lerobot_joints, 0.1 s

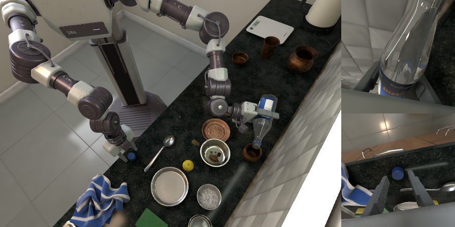R joints 92 -18 -122 51 -55 14 -62, 588 135 28, 16 11 -98, -74 67 -5, 48. L joints 49 64 -79 74 -3 -80 -153, 525 715 78, 23 94 -24, -14 -22 -97, 63. Torso joints 749. Camera 862 339 791, -50 -2 -86, 8 99 -8
{"right_j1.pos": 91.7, "right_j2.pos": -18.4, "right_j3.pos": -122.4, "right_j4.pos": 50.9, "right_j5.pos": -55.3, "right_j6.pos": 13.7, "right_j7.pos": -61.7, "right_grip.pos": 46, "left_j1.pos": 49.3, "left_j2.pos": 64.2, "left_j3.pos": -79.3, "left_j4.pos": 73.9, "left_j5.pos": -2.6, "left_j6.pos": -80.3, "left_j7.pos": -153.1, "left_grip.pos": 60, "t1.pos": 748.6}

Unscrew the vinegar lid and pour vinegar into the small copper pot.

{"right_j1.pos": 95.9, "right_j2.pos": -17.1, "right_j3.pos": -119.8, "right_j4.pos": 54.6, "right_j5.pos": -57.7, "right_j6.pos": 14.6, "right_j7.pos": -60.5, "right_grip.pos": 46, "left_j1.pos": 50.4, "left_j2.pos": 64.6, "left_j3.pos": -79.9, "left_j4.pos": 74.4, "left_j5.pos": -5.7, "left_j6.pos": -80.8, "left_j7.pos": -151.6, "left_grip.pos": 51, "t1.pos": 748.3}
